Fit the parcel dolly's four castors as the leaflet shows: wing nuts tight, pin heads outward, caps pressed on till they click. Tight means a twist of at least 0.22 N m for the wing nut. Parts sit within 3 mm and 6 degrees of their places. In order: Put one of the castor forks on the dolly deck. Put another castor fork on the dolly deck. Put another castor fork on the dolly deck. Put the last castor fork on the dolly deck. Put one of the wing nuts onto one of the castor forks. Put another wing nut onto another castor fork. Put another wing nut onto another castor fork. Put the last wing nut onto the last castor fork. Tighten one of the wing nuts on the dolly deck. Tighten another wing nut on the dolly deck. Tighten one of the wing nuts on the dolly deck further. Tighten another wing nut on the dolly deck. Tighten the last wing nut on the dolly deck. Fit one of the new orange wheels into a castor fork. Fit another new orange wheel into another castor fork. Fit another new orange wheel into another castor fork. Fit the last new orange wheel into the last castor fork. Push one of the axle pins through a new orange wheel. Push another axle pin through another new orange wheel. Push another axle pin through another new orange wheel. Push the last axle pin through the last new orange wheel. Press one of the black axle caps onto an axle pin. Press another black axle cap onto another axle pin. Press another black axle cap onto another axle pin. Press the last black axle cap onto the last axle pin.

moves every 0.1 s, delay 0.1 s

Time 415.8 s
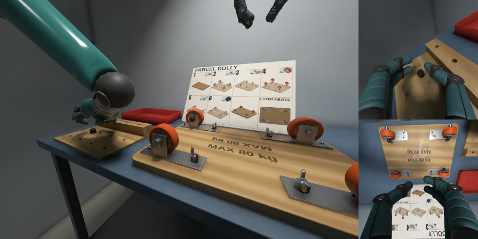C515 R542462325500600500409500541022t500480646i512518647m488519647e593433280 L424526346430543557571537560023t500521645i512480646m488481647e415446304

L498517500
L500509499
hold
hold
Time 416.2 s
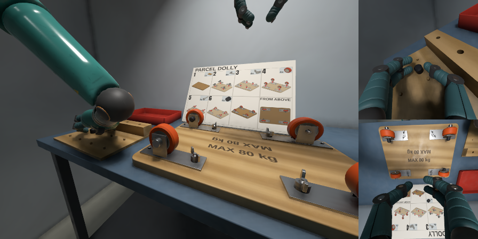C515 R542462325500600500409500541022t500480646i512518647m488519647e593433280 L423531346429542557571537560022t500520645i512480646m488481647e416451305

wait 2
Lt500496500i500504500m500505500
hold
Li500505500m500505500
Lt500496501i500505500m500505500
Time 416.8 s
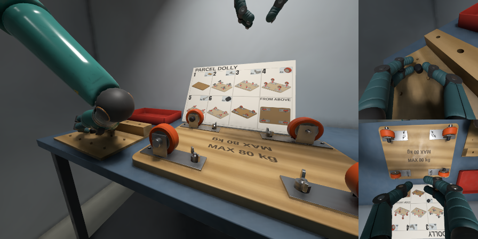C515 R542462325500600500409500541022t500480646i512518647m488519647e593433280 L423531346430542557571537560015t500516645i512483646m488485647e416451305

Lt500501501i500505500m500501500
Li500505500
Li500505500m500500499
Li500505500
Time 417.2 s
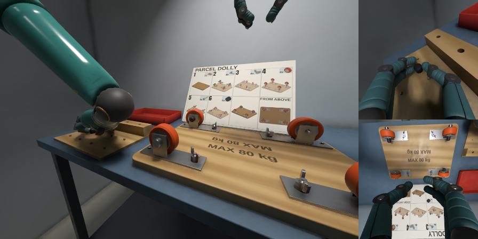C515 R542462325500600500409500541022t500480646i512518647m488519647e593433280 L423531346429542557571537560012t500516646i512489647m488485647e416451305

Li500505500
Li500505500
Lt500497499i500501499m500503499
Lt500492497i500503498m500506498
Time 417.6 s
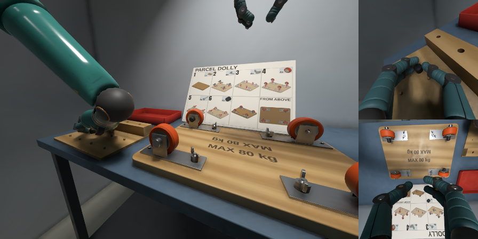C515 R542462325500600500409500541022t500480646i512518647m488519647e593433280 L423531346429542557571537560009t500516646i512494647m488484647e416451305

Lt500487495i500506496m500510497
Lt500492497i500504498m500508497
Lt500498499i500499500m500506498
hold
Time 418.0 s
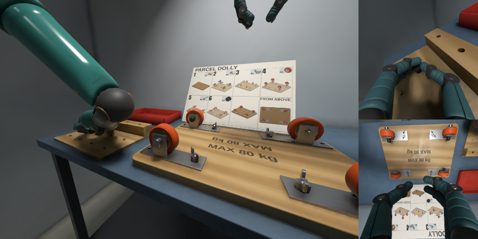C515 R542462325500600500409500541022t500480646i512518647m488519647e593433280 L423532346429543557571537560003t500512644i512498644m488484647e416451305

hold
Lt500497499i500499501m500507498
hold
hold
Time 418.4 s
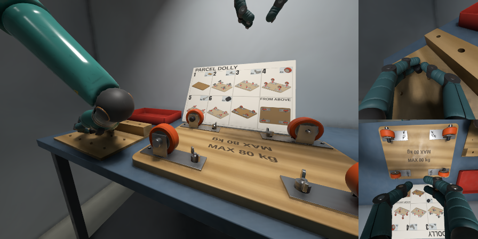C515 R542462325500600500409500541022t500480646i512518647m488519647e593433280 L423532346429543557571537560006t500513645i512496645m488485647e416451305

hold
hold
R512512505497500501500e508501495 L501483500501499497500
R525525510495500502500e515503492 L505465499503498493500
R531534511494501503500e517507493 L518459496506497488500
